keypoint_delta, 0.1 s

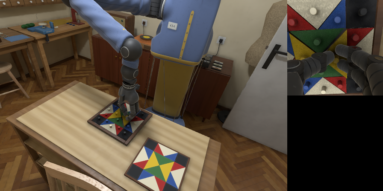R -30 603 619, 0 100 0, 79 0 -61, 2, tips 0 -13 176, 15 9 177, -15 14 178. Base. Camera 663, 6 60 80, 100 -9 0

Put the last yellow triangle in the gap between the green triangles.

R499503500504501498497501503t500502499i500500500m500497499 B500500500
